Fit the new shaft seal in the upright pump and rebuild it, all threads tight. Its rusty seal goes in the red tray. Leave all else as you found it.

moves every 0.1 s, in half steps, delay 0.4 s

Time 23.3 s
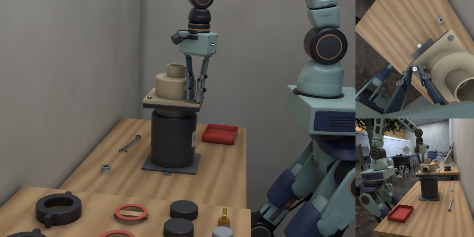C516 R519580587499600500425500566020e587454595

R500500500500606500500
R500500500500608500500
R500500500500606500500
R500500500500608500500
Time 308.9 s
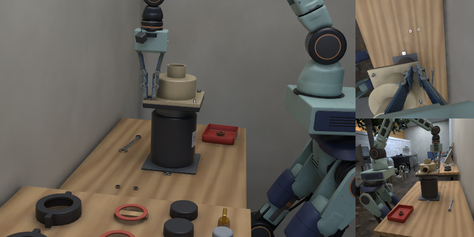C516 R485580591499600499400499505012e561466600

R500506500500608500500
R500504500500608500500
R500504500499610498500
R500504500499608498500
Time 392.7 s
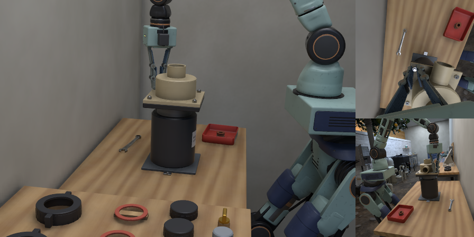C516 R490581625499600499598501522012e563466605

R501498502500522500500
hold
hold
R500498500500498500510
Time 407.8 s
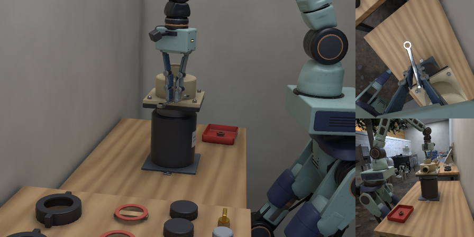C516 R501576566500600500410500544013e573459592

R455510503499496503500
R480506502
hold
hold
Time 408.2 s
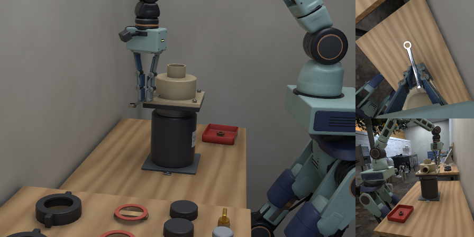C516 R482577568500600500409500540013e558468593

R500500500
hold
R501504502
R501512506
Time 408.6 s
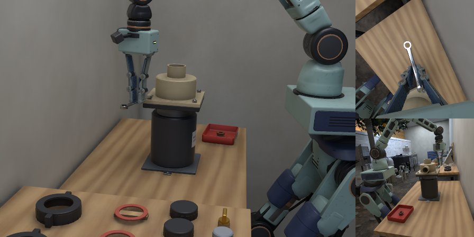C516 R478578568499600500408499539013e554471593

R501516506499500498500
hold
hold
R500498500
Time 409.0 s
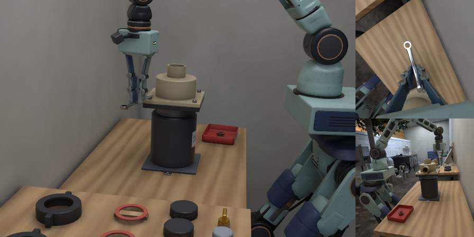C516 R478579568499600500408499539013e554472593

hold
R500500504
R501498509
R501498513
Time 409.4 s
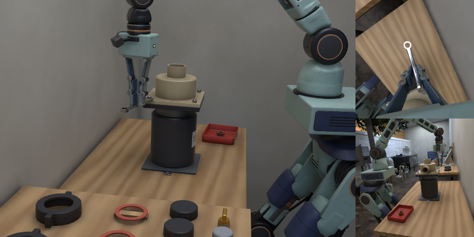C516 R478581569500600500408500539013e553472593

R501500513
R502500511
R502500511
R500500512501504502500
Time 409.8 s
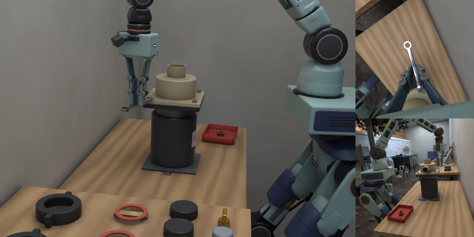C516 R478580570500600499408500539013e554472594

R493500509501512502500
R485500507500522500500
R481500511502530499500
R479500512500536500500
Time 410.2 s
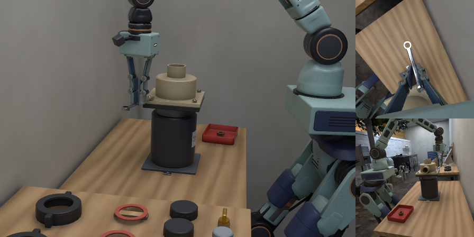C516 R478580573500600500408500539013e554472595

R480498514501538502500
R480498517501538502500
R481500519501538502500
R482498520501540502500
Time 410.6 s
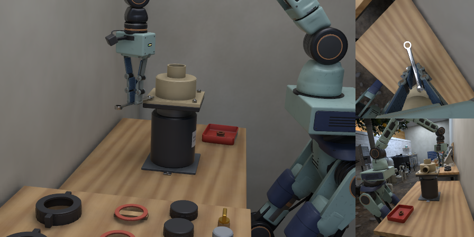C516 R475581575500600500417500555013e553473594

R485500521501538502500
R485500521501538502500
R486500523501540502500
R487500524501540502500
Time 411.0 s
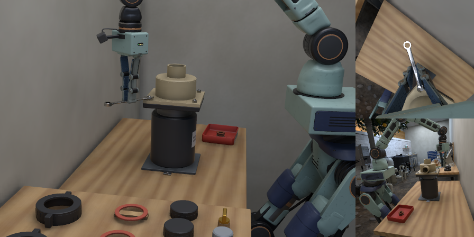C516 R471581578500600500436500577013e550475593

R488500526501542502500
R490500527501542502500
R491500528501538502500
R494500525503534501500
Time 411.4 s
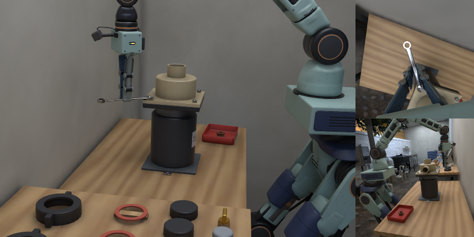C516 R468580582500600499459500591013e549477593

R495500522503528501500
R497500518503520501500
hold
hold
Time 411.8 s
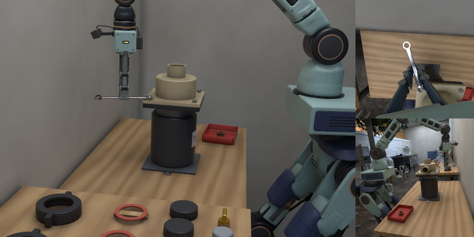C516 R466580587500600499485501599013e548478593

hold
R499498503500500500500
R500500500500494500500
R501500497501490502500
R499500494503490501500
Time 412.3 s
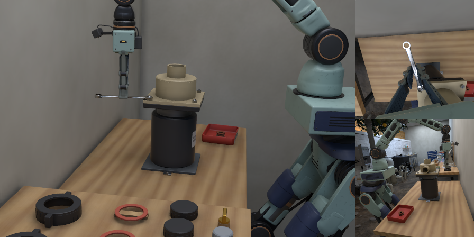C516 R466581589500600500494500600013e548478593

R493500492502492499500
R486500492
R483500491
R483496491
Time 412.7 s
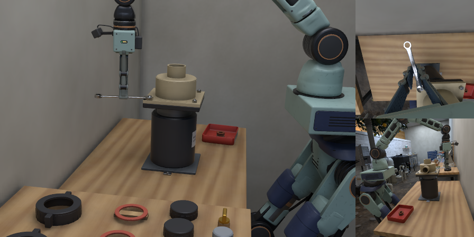C516 R466580588499600500489500599013e548478593

R490490495
R497482499498502501500
R498478508498510501500
R495482522500518500500
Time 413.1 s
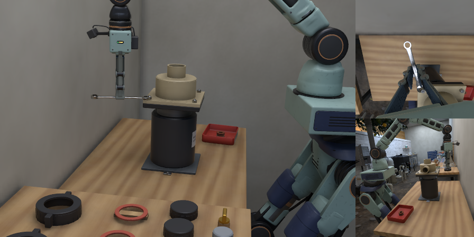C516 R463580587500600500487500599013e546480592

R488490549500524500500
R484492578500526500500
R484496598500526500500
R491500601500526500500
